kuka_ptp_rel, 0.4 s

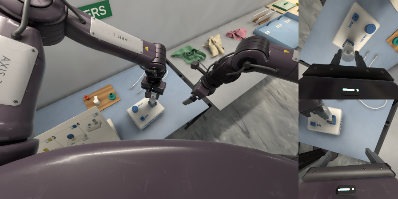R joints 99 70 -104 127 -68 -2 93, 414 -215 1040, 16 22 -96, 80 -60 0, 110. L joints 110 -2 -128 92 -51 19 -19, 445 -30 978, 0 0 -100, 40 92 0, 41. Torso joints 832. Base. Camera 122 -4 1525, 48 -1 -88, -2 -100 0

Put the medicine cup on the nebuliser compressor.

L: PTP_REL {A1 -2.21, A2 -0.91, A3 -1.32, A4 -1.42, A5 1.02, A6 -1.77, A7 -0.77}
L: GRIP(38.4)
